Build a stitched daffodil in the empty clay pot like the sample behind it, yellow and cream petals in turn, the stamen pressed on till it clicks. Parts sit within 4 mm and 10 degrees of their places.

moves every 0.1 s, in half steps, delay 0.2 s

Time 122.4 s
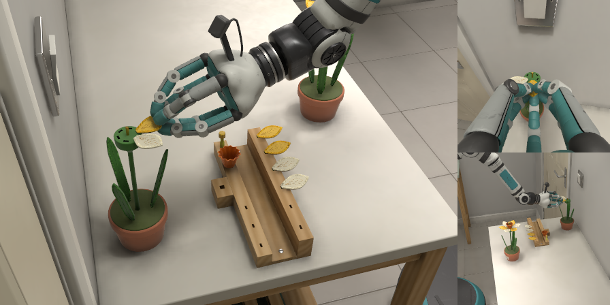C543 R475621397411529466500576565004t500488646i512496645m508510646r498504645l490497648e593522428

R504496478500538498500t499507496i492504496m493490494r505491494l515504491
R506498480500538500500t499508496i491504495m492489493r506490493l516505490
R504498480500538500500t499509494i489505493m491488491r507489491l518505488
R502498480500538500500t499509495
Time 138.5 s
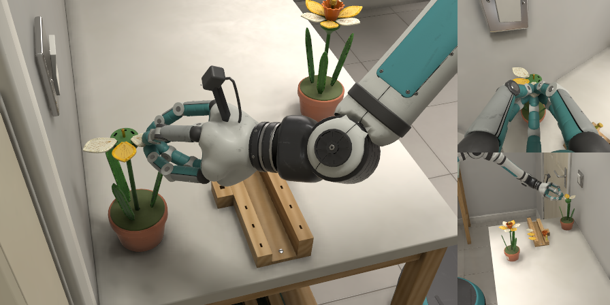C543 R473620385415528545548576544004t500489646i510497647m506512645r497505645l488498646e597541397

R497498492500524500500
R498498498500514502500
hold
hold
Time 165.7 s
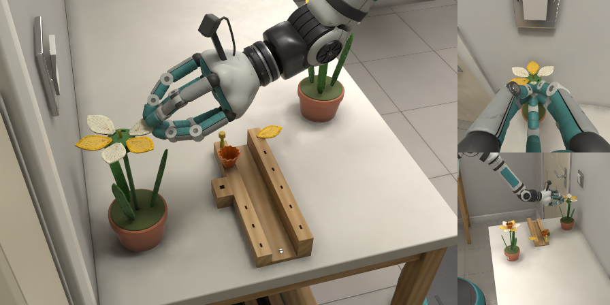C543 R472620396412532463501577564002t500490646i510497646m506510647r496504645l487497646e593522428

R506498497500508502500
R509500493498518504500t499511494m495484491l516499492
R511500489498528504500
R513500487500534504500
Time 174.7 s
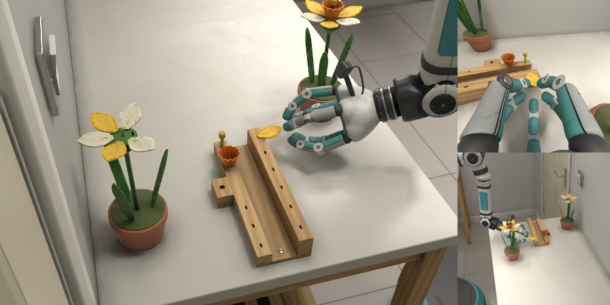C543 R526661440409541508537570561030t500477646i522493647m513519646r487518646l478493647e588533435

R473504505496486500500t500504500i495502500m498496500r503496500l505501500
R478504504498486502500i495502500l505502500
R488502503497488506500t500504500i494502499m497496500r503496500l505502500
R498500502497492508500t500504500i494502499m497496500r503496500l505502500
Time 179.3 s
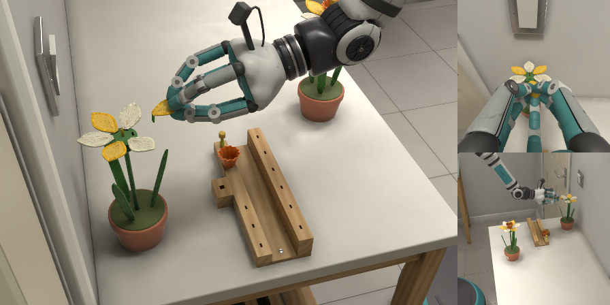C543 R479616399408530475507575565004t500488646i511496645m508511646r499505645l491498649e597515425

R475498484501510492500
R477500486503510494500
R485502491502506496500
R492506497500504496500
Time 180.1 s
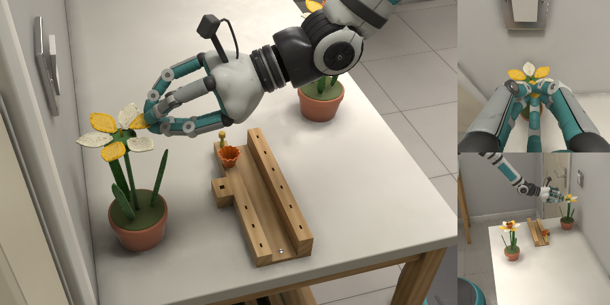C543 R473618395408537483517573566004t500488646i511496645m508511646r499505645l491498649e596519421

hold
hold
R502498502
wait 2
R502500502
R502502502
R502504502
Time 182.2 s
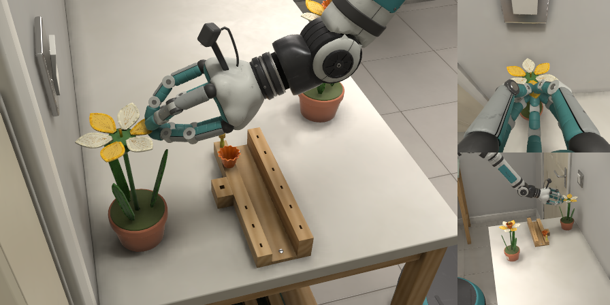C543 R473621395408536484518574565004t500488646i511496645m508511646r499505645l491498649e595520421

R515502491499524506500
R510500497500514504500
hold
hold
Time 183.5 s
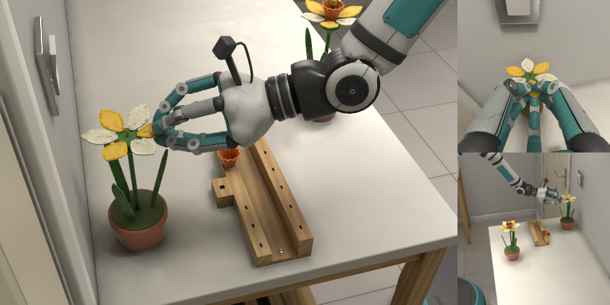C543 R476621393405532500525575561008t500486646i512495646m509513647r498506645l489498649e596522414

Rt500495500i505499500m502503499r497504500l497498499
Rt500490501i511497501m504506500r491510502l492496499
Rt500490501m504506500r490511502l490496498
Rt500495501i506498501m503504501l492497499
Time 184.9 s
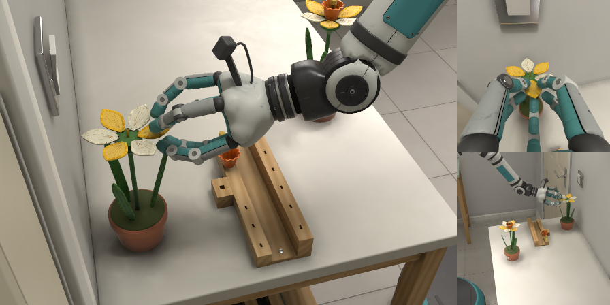C543 R476621393405532500525575561030t500477646i522493647m514519647r487518647l478493647e596522414

R524492504
R532490505502500500500t500498500i502500500m501501500r498502500l499499500
R546492504506498497500t500495500i505498500m503504500r496505500l496498500
R552496503515492493500t500492500i508497500m505507500r495507500l492497500
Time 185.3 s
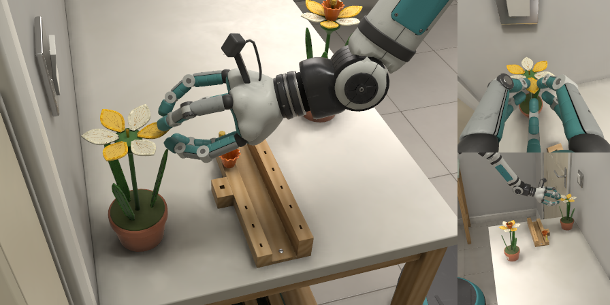C543 R480620394405532500525575561030t500477646i522493647m514519646r487519647l477493647e598518414

R546508502527484489500t500492500i508497500m505507500r495506500l492498500
R534520501540478484500t500495500r497504500
R526526500544472480500
R526526500544470480500i501500500
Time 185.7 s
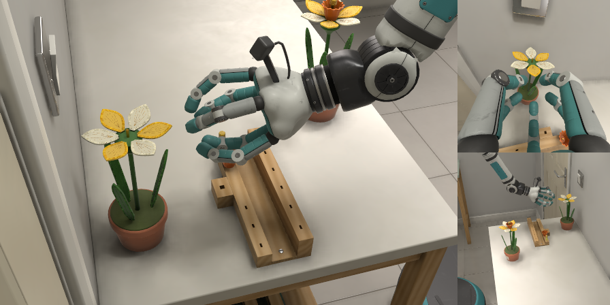C543 R490622394408540497523559577048t500468646i530490647m519526646r481525647l470490647e601513414

R526526500544470480500
R526524500542468482500
R526522502540466482500
R526524504540464482500
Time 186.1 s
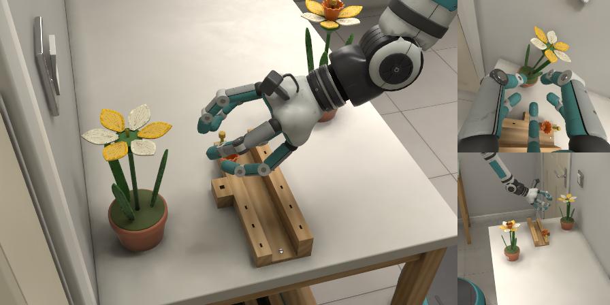C543 R496629393417555492509527596049t500467646i531490647m520527646r481526647l469490647e602510416

R528524505540462484500
R530522505538462484500
R530520505536462483500
R531518507536460483500
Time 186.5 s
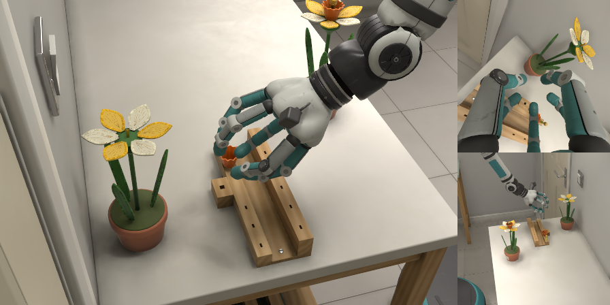C543 R501634394426566489486501599049t500467646i531490647m520527646r481526647l469490647e603509417

R533518507534458483500
R533516509532456485500
R533516511532456485500
R535514511532456485500
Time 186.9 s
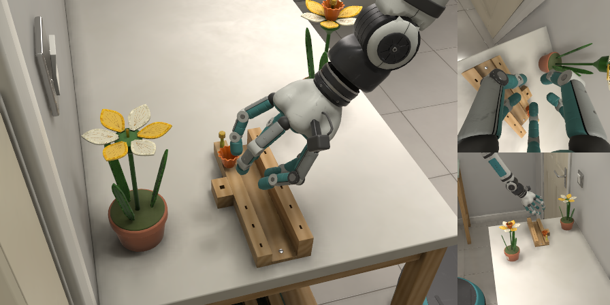C543 R509640395440579487451477584049t500467646i531490647m520527646r481526647l469490647e604507419

R537512512530454485500
R539510514528452485500
R539510514526452484500
R539508514522452482500
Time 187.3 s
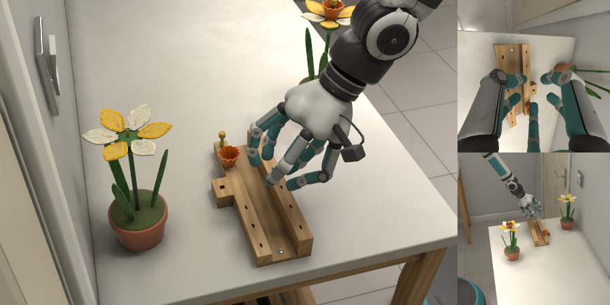C543 R517643397454588487423468555049t500467646i531490647m520527646r481526647l469490647e604506420

R541506516522450482500
R540504518520450484500
R542502520518450484500
R542500520516452483500
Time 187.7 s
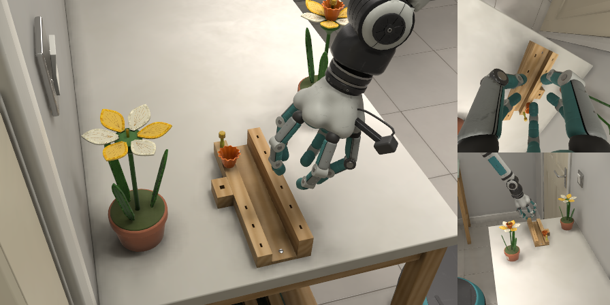C543 R525645400468594488407471522049t500467646i531490647m520527646r481526647l469490647e605505422

R538500518513456487500
R533500513511464489500
R523498510507476491500
R513498507503486494500
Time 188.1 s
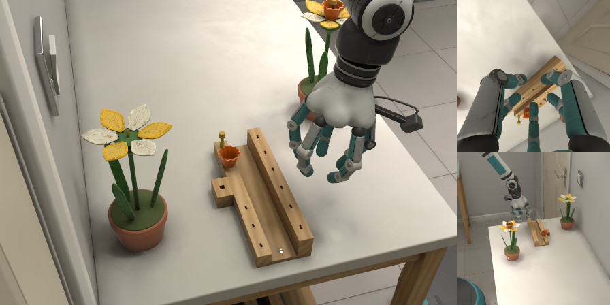C543 R535646404484598491403482482049t500467646i531490647m520527646r481526647l469490647e605503423

R506498505
R504498502
R502498502500500500500
hold
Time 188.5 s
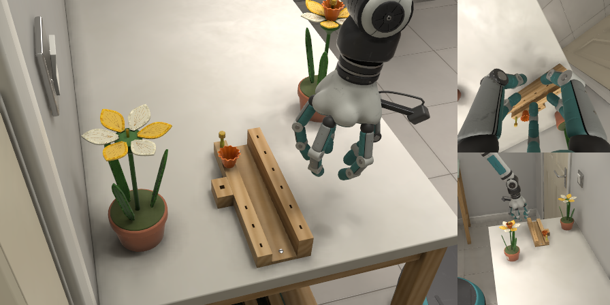C543 R537646404487599491404485476049t500467646i531490647m520527646r481526647l469490647e606503424

B501499500
B506494500
B515484500
B525473500
B533465500
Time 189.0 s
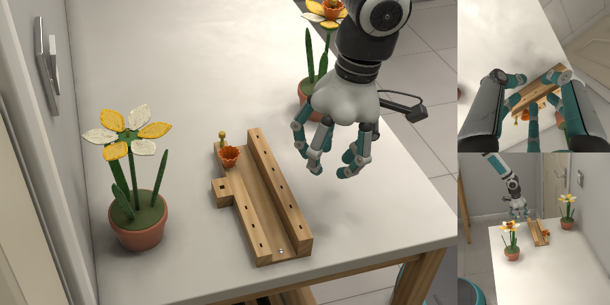C543 R535645405486599491404485476049t500467646i531490647m520527646r481526647l469490647e604503424

B537460500
B539458500
B537461500
B531467500
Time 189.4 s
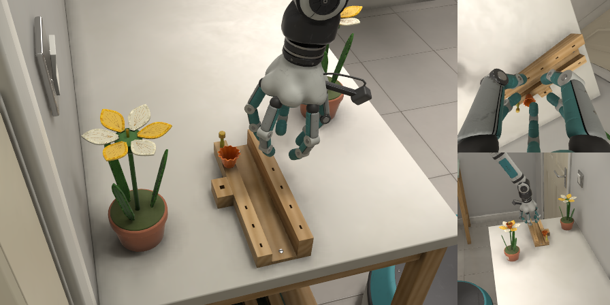C543 R513646419487599491404485476049t500467646i531490647m520527646r481526647l469490647e582503438

B523475500
B514485500
hold
hold
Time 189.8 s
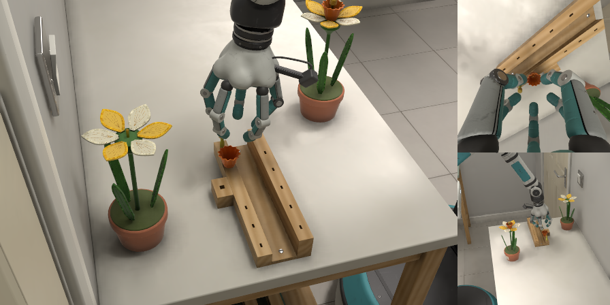C543 R499646428487599491404485476049t500467646i531490647m520527646r481526647l469490647e569502446

hold
hold
hold
hold
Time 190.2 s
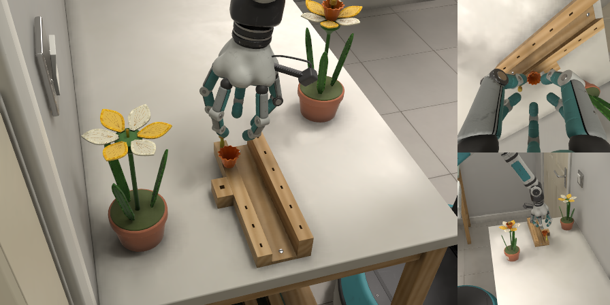C543 R500645427487599491404485476049t500467646i531490647m520527646r481526647l469490647e569503446

R502498502
hold
hold
R500508500
R498520500
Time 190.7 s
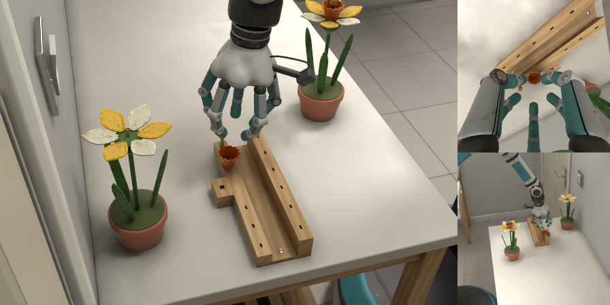C543 R500646427487599491404485476049t500467646i531490647m520527646r481526647l469490647e569503446

R496534500
R494544497
R494548497
R494544497
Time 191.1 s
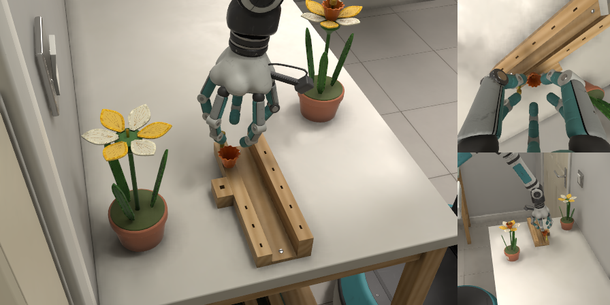C543 R499652426487599491404485476049t500467646i531490647m520527646r481526647l469490647e565508445

R498536498
R498526498t500501500i498501500m499499500r501498500l502500500
R498516500t500505500i495502500m497496500r503496500l505501500
R500510502r503496500l505501500
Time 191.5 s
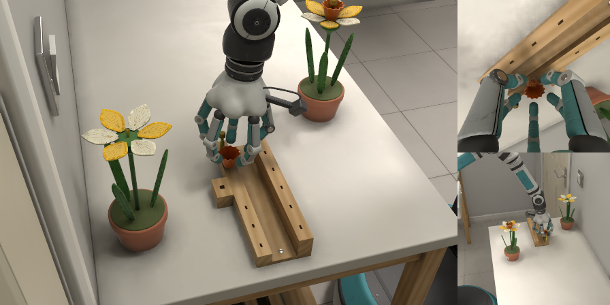C543 R498661425487599491404485476049t500467646i531490647m520527646r481526647l469490647e561515444

Rt500505500i495501500m497496500r503496500l505502500
Rt500505500i495501500m497496500r503496500l505502500
Rt500505500i495501500m497496500r503496500l505502500
Rt500505500i495502500m497496500r504495500l506502500
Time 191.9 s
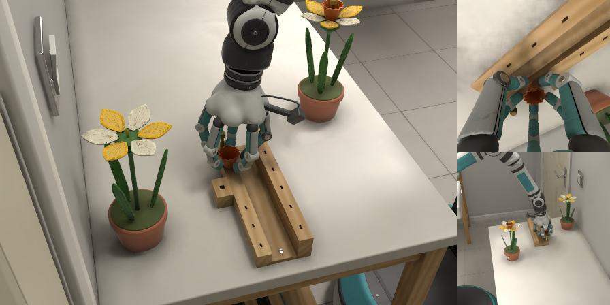C543 R498663425487599491404485476038t500473646i526492647m516522647r484522647l474492647e561516444

Rt500505500i495502500m497496500r504495500l506502500
Rt500505500i495502500m497496500r504495500l506502500
Rt500505500i495502500m497496500r504495500l506502500
R502492500t500500499i499500499m499499499r501499499l504501499
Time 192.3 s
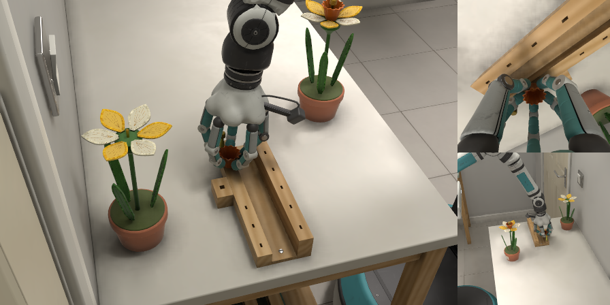C543 R498663425487599491404485476027t500479647i520493647m513518647r488517647l481494647e561516444

R502486500t500504498i494502497m496495497r504494496l506502497
R500474502t500507496i490503494m494491494r507490493l510503494
R500460500t500509496i488504494m493491494r507490493l511504493
R498440498t500507497i491503495m495493496r505492495l508503495
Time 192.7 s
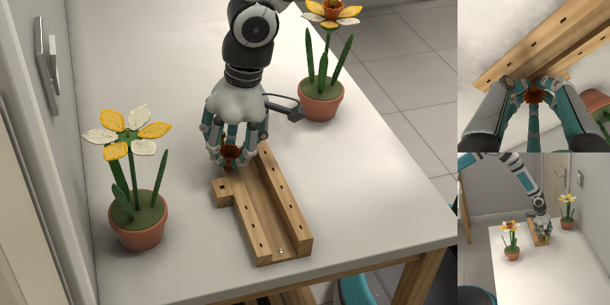C543 R498661425487599491404485476024t500480647i519494647m512517647r489515647l483494647e562514444

R496422496m496494497
R491408489
R484402482r505492496
R476402474
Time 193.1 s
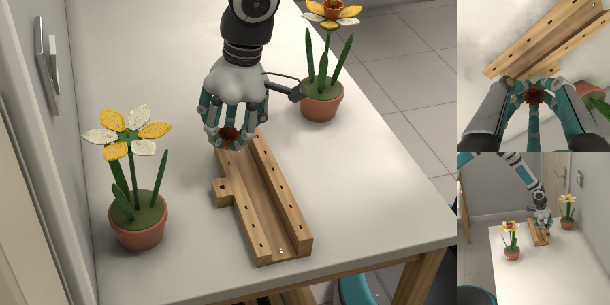C543 R497649425486599491404485476023t500480647i519494646m512516646r489515646l483494647e566507445

R469408467t500507496i490503495m496493496r506491495l510503495
R460416458t500508496i489503495m495492496
R452422451l511504494
R447430447r506490494
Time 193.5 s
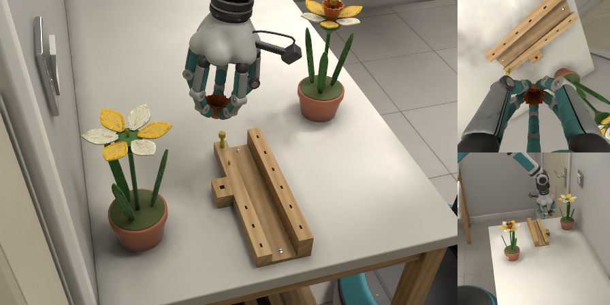C543 R491626418487599491404485476023t500481646i519494646m512516646r489515647l483494647e574498443

R443440442m495491495
R438450438500498500500i488503494
R432460437
R429476443t500509495i487504493m494491495r507489494l512504493
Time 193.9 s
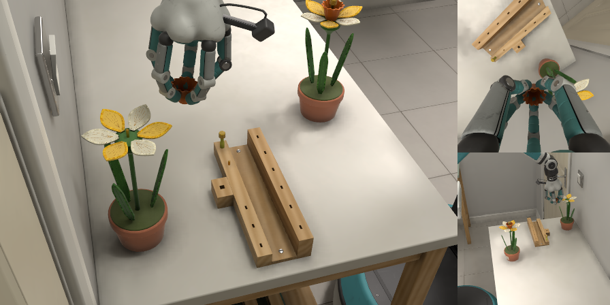C543 R478612405487599492404485476022t500481646i518494646m512516646r489515646l483494646e571503438

R436490456
R462496476
R489496493
hold
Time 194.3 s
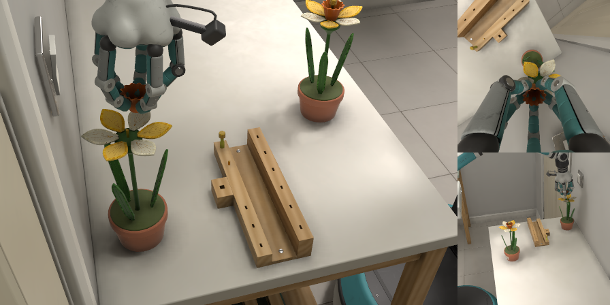C543 R465608394488599492404486475022t500481646i518494646m511516646r489515646l483495646e564515434

hold
hold
hold
Rt500509496m495490495l512504494
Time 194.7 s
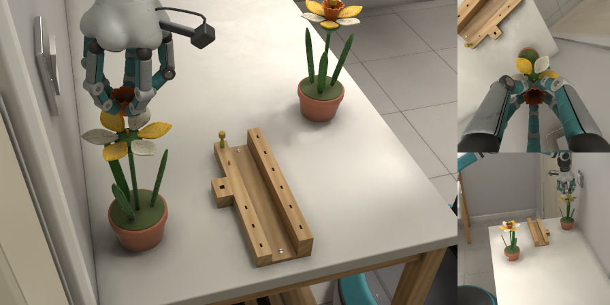C543 R463608393487599492404485475022t500481646i518494646m511516646r489515647l483495646e563517433

hold
hold
R502500502
R502504502
R502510500
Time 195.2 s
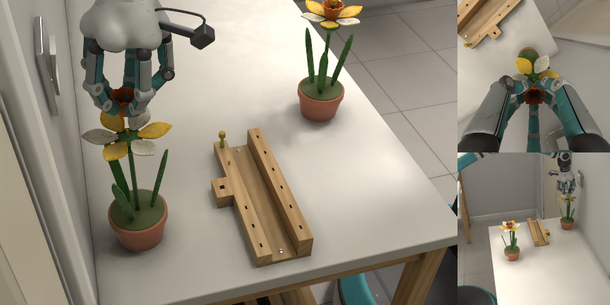C543 R463608393487599491404485475022t500481646i518494646m512516646r489515647l483494647e563517433

R500516498
R500518496
R500516498
R502512500
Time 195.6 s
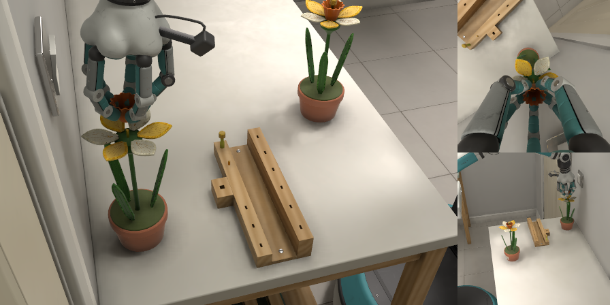C543 R463611392487599492404485475022t500481646i518494646m512516646r489515647l483494647e563519432

R502510502
R502506502
R502504504
R502502504
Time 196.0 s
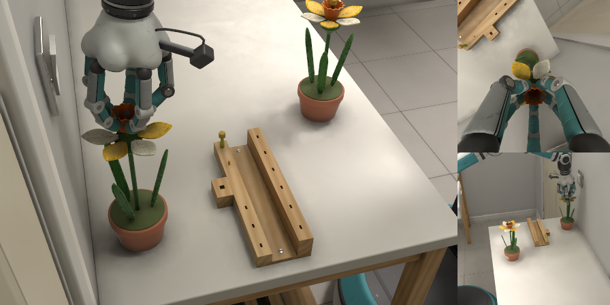C543 R463614391487599492404485475022t500481646i518494646m512516646r489515647l483494647e562521432

hold
Ri487503493m496490495r506489494
R502498502
hold
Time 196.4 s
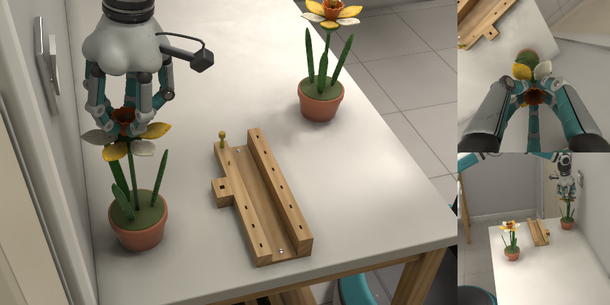C543 R463615391487599491404485475022t500481646i518494646m512516646r489515647l483494647e562521432

hold
hold
R504500502
R502504502
R502504502
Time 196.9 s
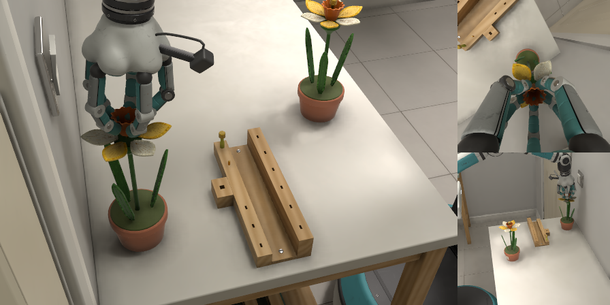C543 R463615391487599491404485475022t500481646i518494646m512515646r489515647l483494647e562521432

R502504504t500507496i490503495m496493497r504492496l509503495
Rt500502499i497501499m499498499r501497499l503501499
Rt500499500i501500500m501500500r500501500l499500500
hold
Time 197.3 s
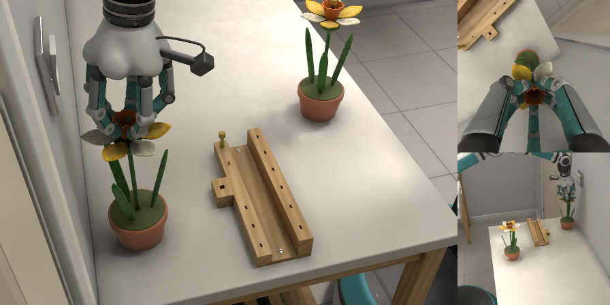C543 R463617391487599492404485475023t500480646i518494646m512516646r489515647l483494647e562521432

Rt500499500m500500499r500500499
Ri500500499m500501500r499500500l499500500
Rt500497500i503499500m502502500r498502500l497499500
Rt500495500i506498500m504505500r495506500l492498500
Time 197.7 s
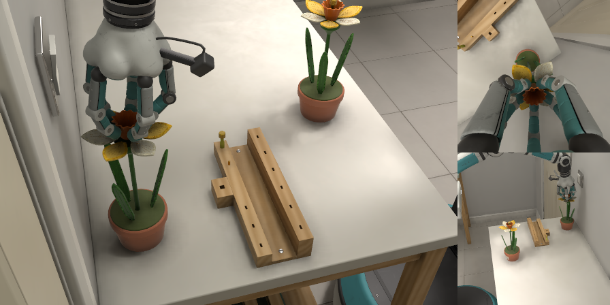C543 R463617391487599491404485475026t500478647i520493647m513517646r489516647l482494647e562521432

Rt500496500i505499500m503504500r496505500l494498500
Rm501502500
Ri501500500r499501500
hold
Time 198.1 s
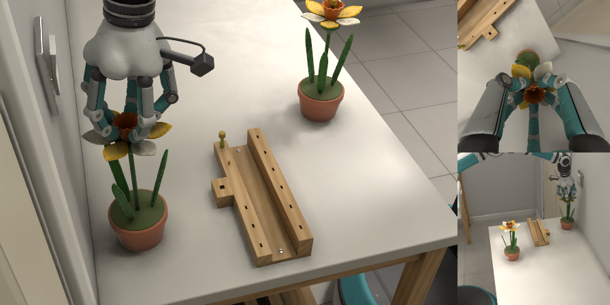C543 R463617391487599491404485475036t500474647i525492646m516521646r485521647l476492647e562521432

hold
Rt500497500i503499500m502503501r498503500l497499500
R502496502t500496500i504499500m502504501l496499500
Rt500496500m502504500r498503500
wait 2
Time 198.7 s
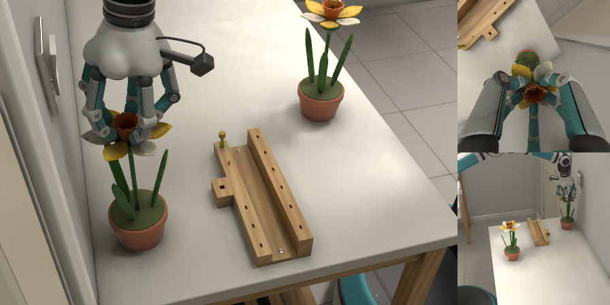C543 R463616391487599491404485475043t500470647i528491646m517524647r483524647l472491647e562521432

hold
R502494502500500502500
R504490504500500504500
R506480505497500510500
R506466505494500520500
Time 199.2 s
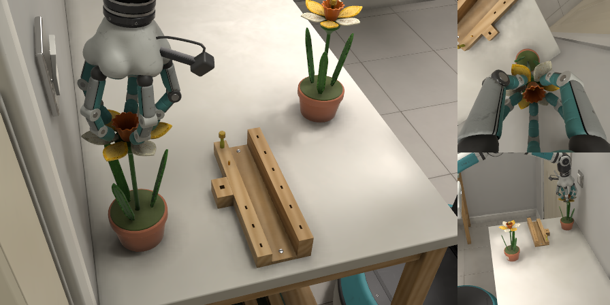C543 R463616391485599491405484475046t500469647i529491646m518525646r482525647l471491647e562520432

R519462514494500522500t500504500i497501500m498498500r502497500l504501500
R541468534497500514500t500506500i495501500m498496500r503496500l506502500
R555488555m498496500r503496500
R560514570502498498500t500506500i495501500m497496500r503496500l505502499
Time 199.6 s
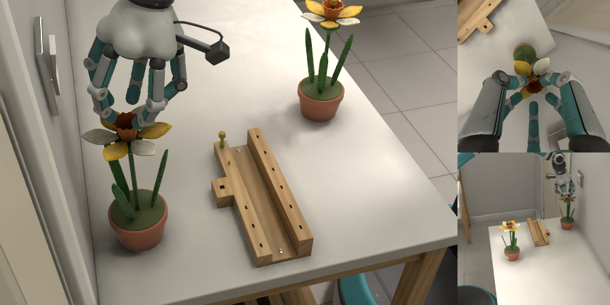C543 R467609394473596488407471476040t500472647i527491647m517524646r483523647l474492647e570505436

R559534578505496494500i495502500m497496500r503496500
R557544580505498492500t500501500i499501500m499498500r501499500l501500500
R555550578505498492500t500504498i495502498m497496498r504495498l507502498
R553556577505498492500t500501500i499500500m499498500r501499500l501500500
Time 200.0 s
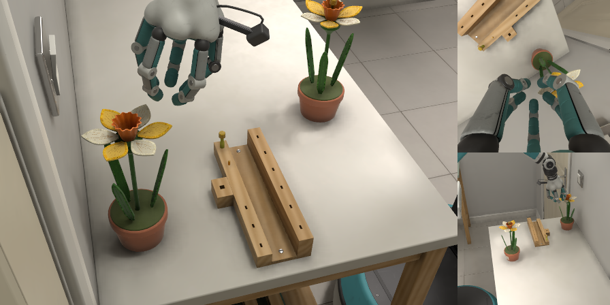C543 R480615410476596490407474474030t500478647i522493647m514519646r486519647l478493647e575497442

R549562575505498492500
R546566571505498492500t500499501m500500501
R540572566505500492500t500499500
R533580559505500492500
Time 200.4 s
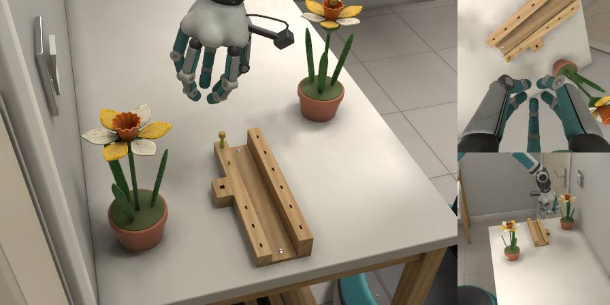C543 R490629427481598493406480471027t500479647i521493647m513517646r488517647l480494646e574497447

R524580546505498494500
R515574532503498494500
R506552517
R503522506
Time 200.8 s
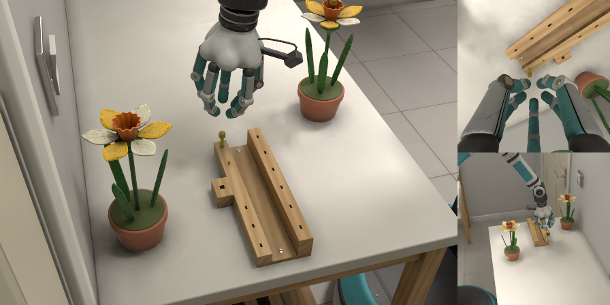C543 R495645436485599495406485470027t500478647i521493647m513517647r488517647l479493646e569502450

hold
R502496500
hold
hold
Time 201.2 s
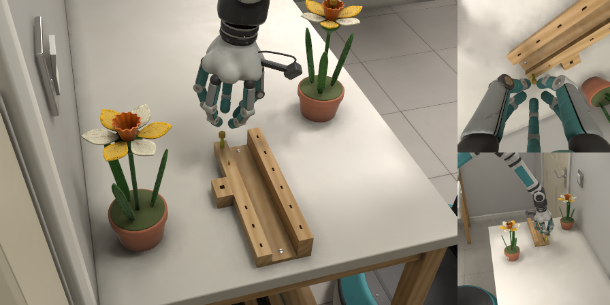C543 R496650437486599495406486470027t500478647i521493647m513517647r488517647l479493646e566506450

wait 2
R500504502
R498512502
R498524500
R498532500
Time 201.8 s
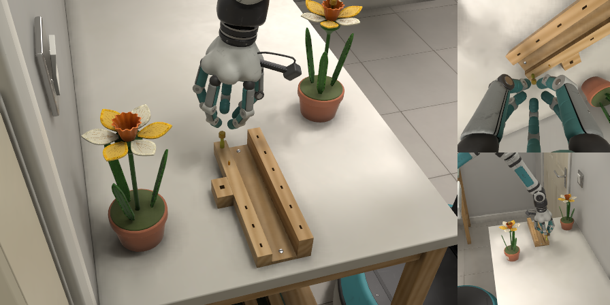C543 R496650437486599495406486470027t500478647i521493647m513517647r488517647l479493646e565507450

R496532500
R496526500t500502500i498501500m499499500r501498500l501500500
R498518500t500505500i495502500m497496500r503496500l504501500
R500510500t500505500r503496500
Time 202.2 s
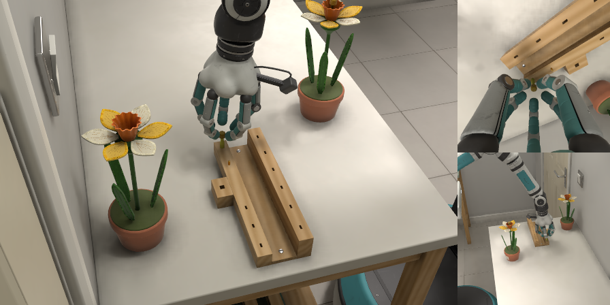C543 R494658437487599495406486470027t500478647i521493647m513517647r488517647l479493646e562513449

Rt500505500i495502500m497496500r503495500l505502500
Rt500505500i495502500m497496500r503495500l505502500
Rt500505500i495502500m497496500r503495500l505502500
Rt500505500i494502500m496496500r504495500l505502500
